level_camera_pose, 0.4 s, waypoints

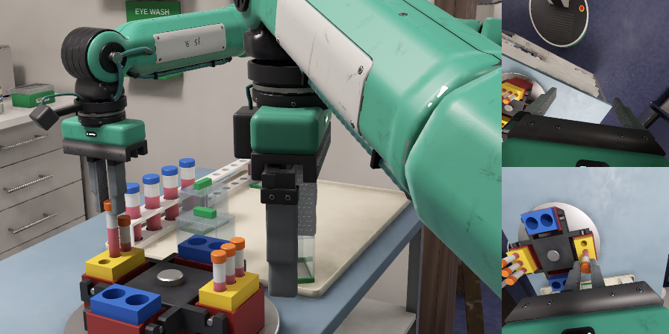R -203 321 920, 1 100 1, -87 1 49, 18. L 31 221 519, 0 100 0, -20 0 -98, 110. Base. Camera 1354, -1 28 96, 100 2 0
R449580480501600501413501549018 L508555380500600500480500402110 B500500500

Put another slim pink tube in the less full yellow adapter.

R449588480501600501413501549000
